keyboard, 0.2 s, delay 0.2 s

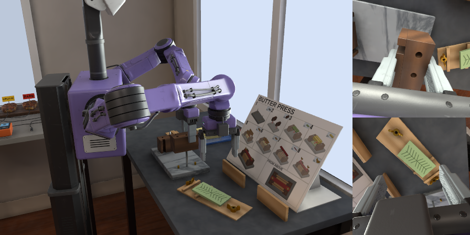R 120 469 972, 0 100 0, -98 0 -18, 94. L 33 506 1210, 0 100 0, 36 0 -93, 48. Base. Camera 651, -1 33 94, 100 3 0

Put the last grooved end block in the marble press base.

L> f4 x10
